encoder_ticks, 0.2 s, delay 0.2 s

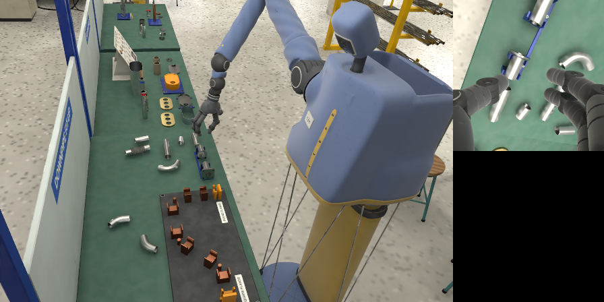R joints 4 116 -45 135 -29 -9 99, 415 -564 172, 24 9 -97, 91 33 26, 50, tips 0 -39 177, 15 34 178, -15 34 178. Torso joints 844. Base. Camera 838 942 1240, -28 -75 -60, -95 29 8
2093,3364,1540,3589,1716,1943,3179,50,0,-39,177,15,34,178,-15,34,178,844,0,0,2048

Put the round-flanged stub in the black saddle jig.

2188,3359,1212,3628,2106,1802,3061,38,0,-32,176,15,29,178,-15,29,178,843,0,0,2048
